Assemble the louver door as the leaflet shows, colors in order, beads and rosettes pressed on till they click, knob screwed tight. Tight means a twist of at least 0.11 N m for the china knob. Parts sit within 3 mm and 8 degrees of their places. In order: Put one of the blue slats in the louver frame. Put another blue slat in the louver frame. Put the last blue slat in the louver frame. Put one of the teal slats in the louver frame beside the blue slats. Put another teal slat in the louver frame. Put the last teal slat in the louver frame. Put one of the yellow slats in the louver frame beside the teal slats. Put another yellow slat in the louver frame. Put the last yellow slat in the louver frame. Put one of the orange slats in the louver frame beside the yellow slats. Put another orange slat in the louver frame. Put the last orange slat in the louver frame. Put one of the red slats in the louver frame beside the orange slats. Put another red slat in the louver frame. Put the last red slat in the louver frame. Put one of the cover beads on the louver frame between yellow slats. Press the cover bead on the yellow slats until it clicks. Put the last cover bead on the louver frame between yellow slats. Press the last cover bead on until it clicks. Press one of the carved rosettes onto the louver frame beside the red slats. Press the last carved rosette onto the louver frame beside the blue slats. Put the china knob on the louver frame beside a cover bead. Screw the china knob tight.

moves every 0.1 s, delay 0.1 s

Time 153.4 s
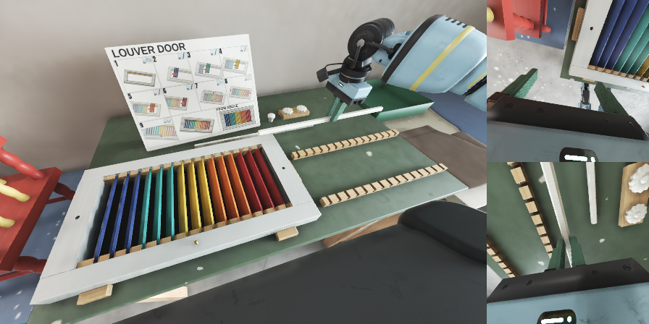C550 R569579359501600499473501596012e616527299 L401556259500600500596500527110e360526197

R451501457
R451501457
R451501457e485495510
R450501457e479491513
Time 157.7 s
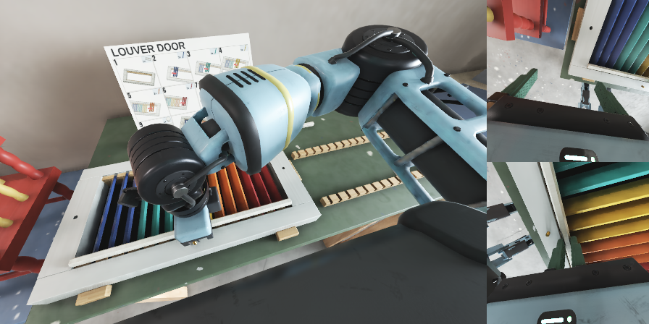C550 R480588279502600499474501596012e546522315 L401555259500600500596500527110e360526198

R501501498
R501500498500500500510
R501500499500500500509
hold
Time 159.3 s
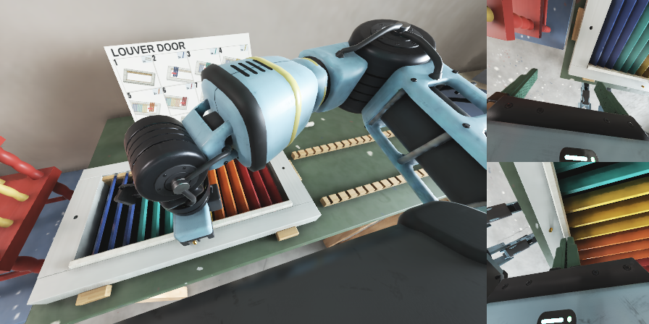C550 R481584279501600499473501596000e547520315 L401555259500600500596500527110e360526198

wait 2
R500502500
R500504500
R500506500
R500507500
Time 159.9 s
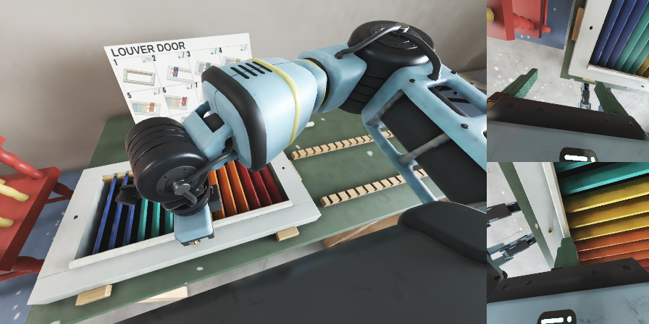C550 R481585279501600499473501596000e547521315 L401555259500600500596500527110e360526198

R500507500
R500510500
R500511500
R500511500
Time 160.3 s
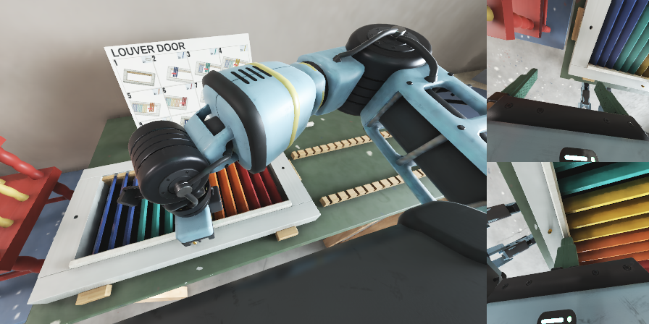C550 R480586279501600499473501596000e547521315 L401556259500600500596500527110e360526198

R500512500
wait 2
R500493500
R501486502499500500526
R509483517
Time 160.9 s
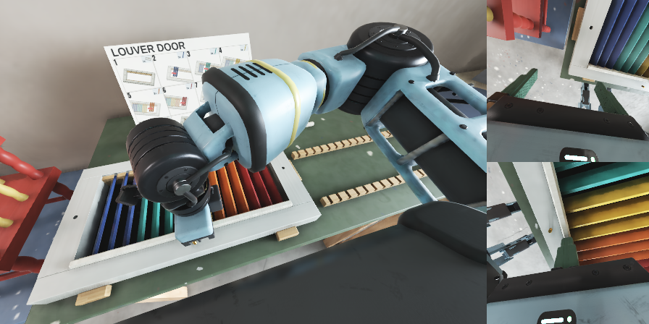C550 R481584279501600499473501596000e547521315 L401556258500600499596500527110e360526197

R519484534500500500500
R525489546
R528496553
R529500555501500500500
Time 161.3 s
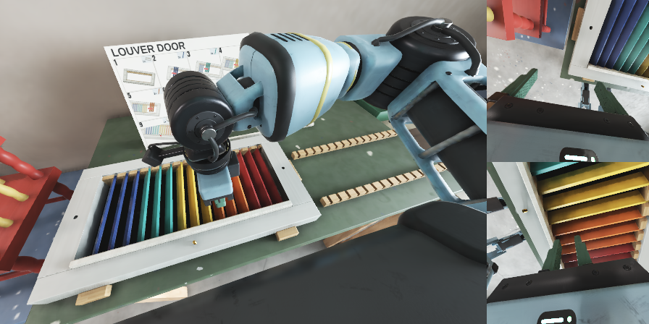C550 R491579298501600498473502596026e565521317 L401555258500600500596500527110e360526198

R530500555e539502498
R530499555
R529499555
R530500555
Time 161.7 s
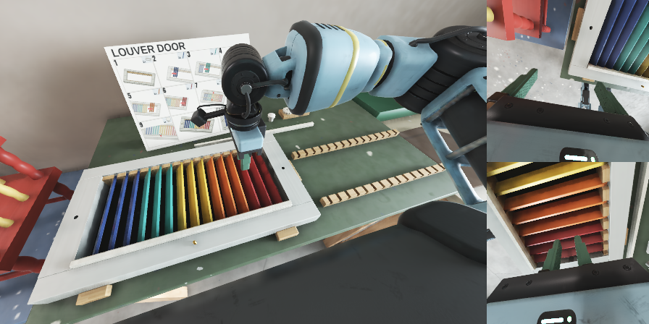C550 R502579319500600499473501596026e577522316 L401556259500600500596500527110e360526198

R530500555501500500500
R530499555
R529499555
R529499556
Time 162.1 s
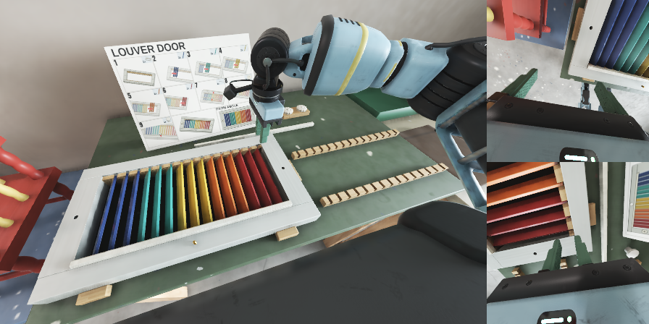C550 R517579346500600499473501596026e586525314 L401556259500600500596500527110e360526198

R529501554501501500500
R526511548
R520521539
R511524523
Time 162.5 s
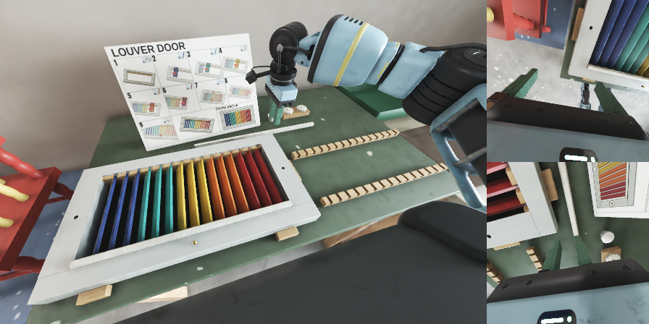C550 R529584367500600499474501597026e585529315 L401556259500600500596500527110e360526198

R503521509e499506500
R500513501
R499504500
R499500500501500500500
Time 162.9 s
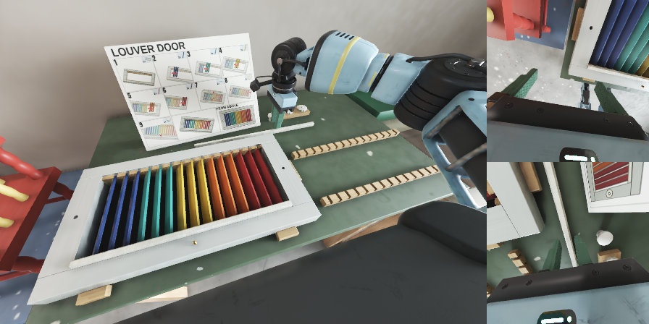C550 R530590369500600499474501597026e584531316 L401556259500600500596500527110e360526198

R499500500
hold
R499502500
R497509499499499500500
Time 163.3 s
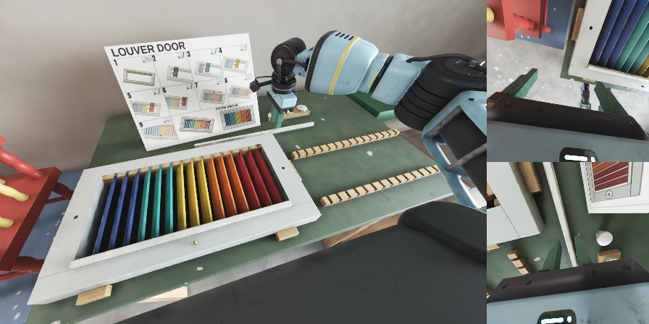C550 R530590369500600500474500597026e584531316 L401556259500600500596500527110e360526198

R496516498497499500500
R497519499
R498517500499500500474
R499510500
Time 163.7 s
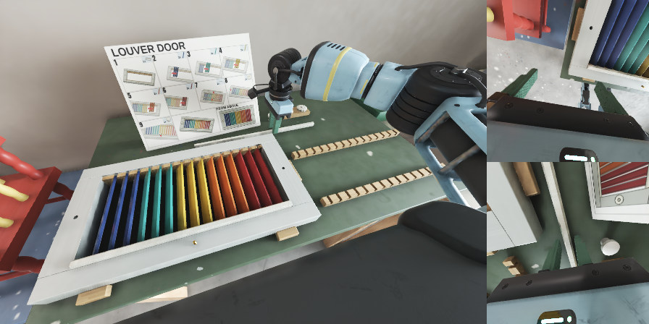C550 R528597369500600497473503596019e582535316 L401556259500600500596500527110e360526198

hold
hold
R500499500
R500489500
R499475499
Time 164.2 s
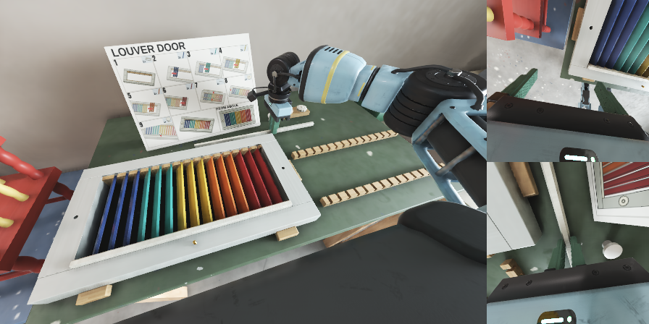C550 R528597369500600497473503596012e582534316 L401556259500600500596500527110e360526198

R494461493
R485456486
R471469475
R459485465
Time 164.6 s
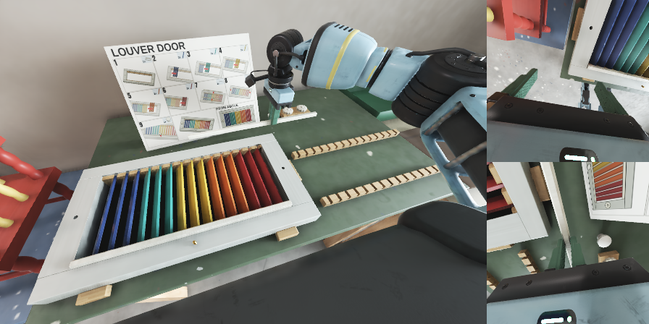C550 R524581365500600498473502596012e581527316 L401556259500600500596500527110e360526198

R454496460501500500500e482493503
R453499460e480493502
R452500459e475495502
R452501459
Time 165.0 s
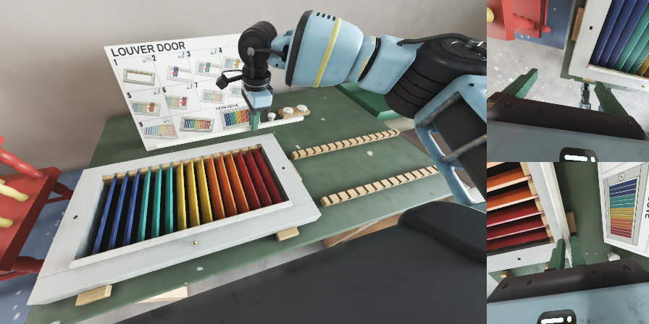C550 R504579347500600499473501596012e572524317 L401555259500600500596500527110e360526198

R452501459
R454501460500500500500
R456501462501500501500
R461503467
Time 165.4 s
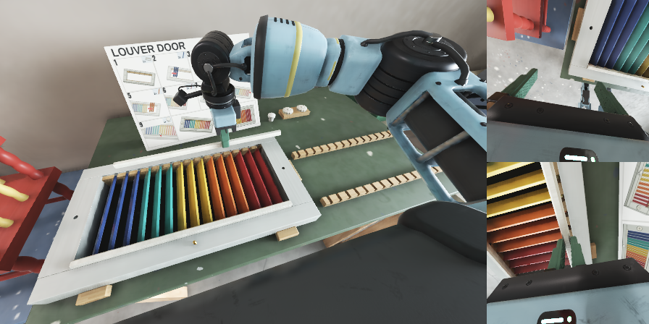C550 R483579330501600499474501596012e556523317 L401556259500600500596500527110e360526198

R475509478
R488514489
R496510497
R499504500500500500500
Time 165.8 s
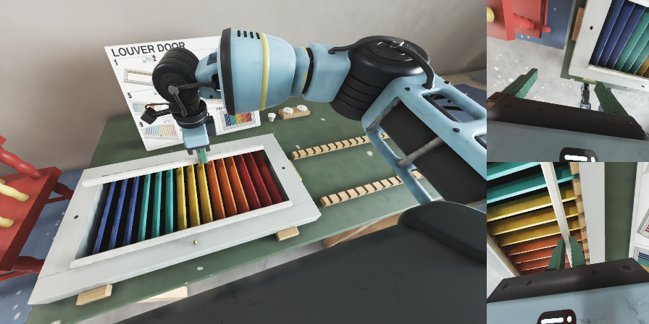C550 R473583322500600500474500596012e550525316 L401556259500600500596500527110e360526198

hold
hold
R504501510
R507503519499500499500
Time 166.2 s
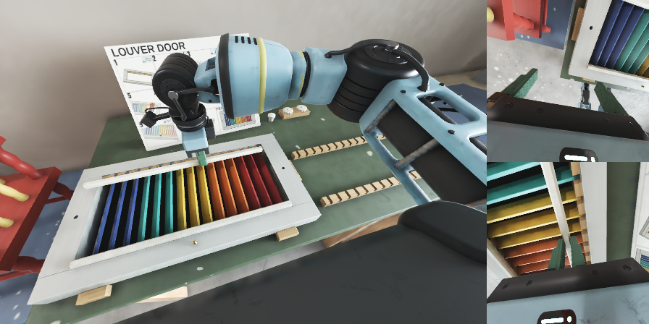C550 R473584322500600500473500596012e550526316 L401556259500600500596500527110e360526198

R508504522
R507504518499500499500
R504505511500500498500
R500506504
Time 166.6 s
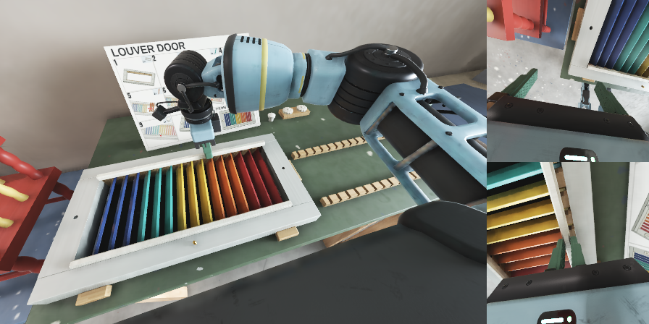C550 R476585330502600498474502596012e550527316 L401556259500600500596500527110e360526198

hold
hold
hold
R498500499
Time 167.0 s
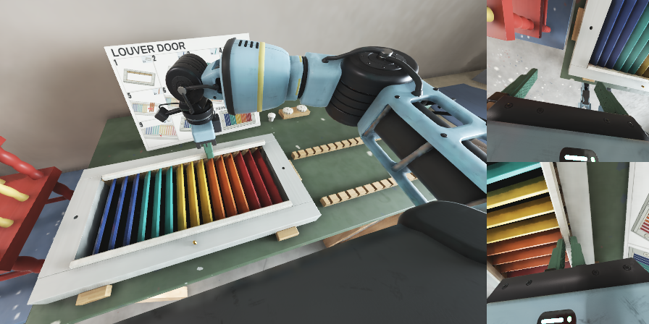C550 R476587331503600499474502596012e550528316 L401556259500600500596500527110e360526198

R496501499500501500500
R495501499
R495501499
R494500499e495496498
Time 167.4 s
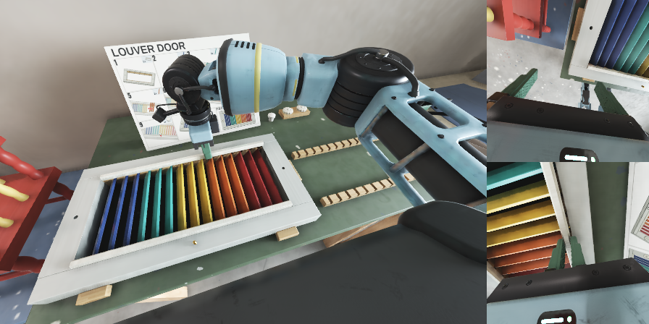C550 R474587330503600499474502597012e548528316 L401556259500600500596500527110e360526198

R494500498
R500500500
hold
hold
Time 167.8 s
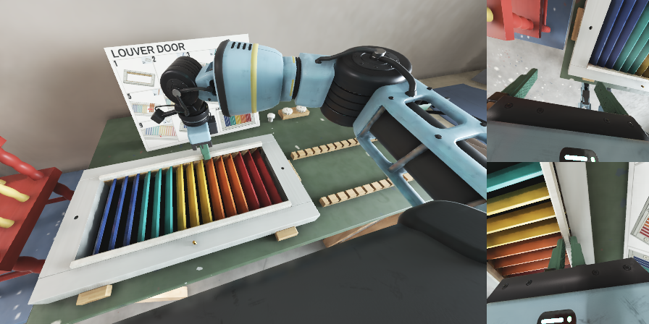C550 R474588331503600499474502597012e547528316 L401556259500600500596500527110e360526198

hold
R500500499
hold
hold
R499500500
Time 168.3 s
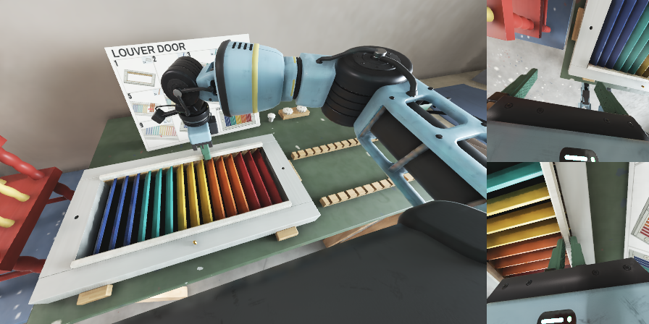C550 R474588330503600499475502597012e547528316 L401556259500600500596500527110e360526198

R497500500
R497502500500500501500
R498504500499500502500
R498504501
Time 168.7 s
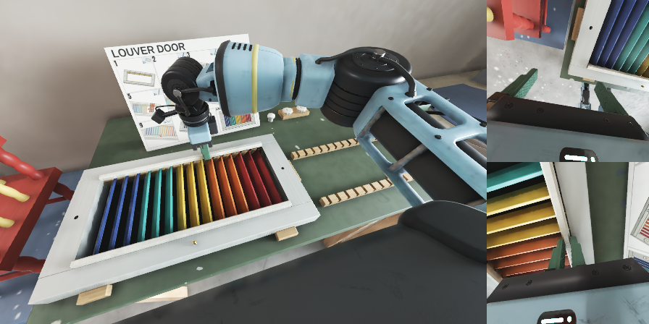C550 R474589331502600498474502597012e547528316 L401556259500600500596500527110e360526198

hold
R499501500500500501500
R499501501500500501510
R499501501500500500509
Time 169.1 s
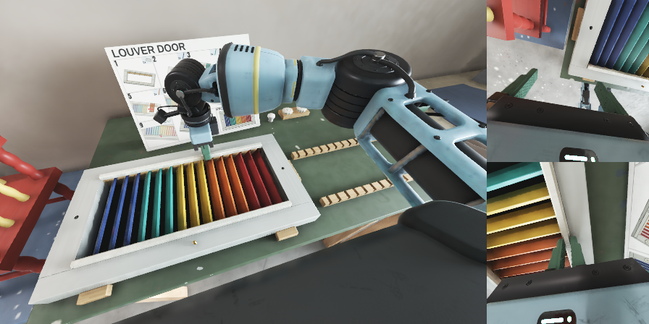C550 R474589331501600498474502597019e548529316 L401556259500600500596500527110e360526198

hold
hold
R500499500
R500492500
R498486499
